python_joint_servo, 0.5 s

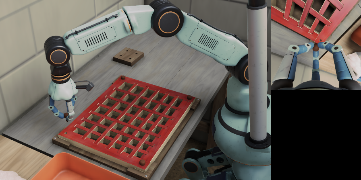R joints -33 41 57 -7 73 -45, 519 340 103, 0 -1 -100, 17 99 -1, 13, tips 0 -14 146, 12 7 146, -13 7 146. Torso joints 166. Base. Camera -2 1186 889, 25 -78 -58, -95 -31 0
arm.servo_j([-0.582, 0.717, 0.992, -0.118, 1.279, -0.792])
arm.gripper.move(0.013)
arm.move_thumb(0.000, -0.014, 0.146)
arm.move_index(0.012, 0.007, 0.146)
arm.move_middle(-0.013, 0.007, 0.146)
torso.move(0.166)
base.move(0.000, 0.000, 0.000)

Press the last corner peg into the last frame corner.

arm.servo_j([-0.602, 0.774, 0.946, -0.118, 1.264, -0.771])
arm.gripper.move(0.000)
arm.move_thumb(0.000, 0.000, 0.139)
arm.move_index(-0.005, -0.002, 0.136)
arm.move_middle(0.005, -0.003, 0.135)
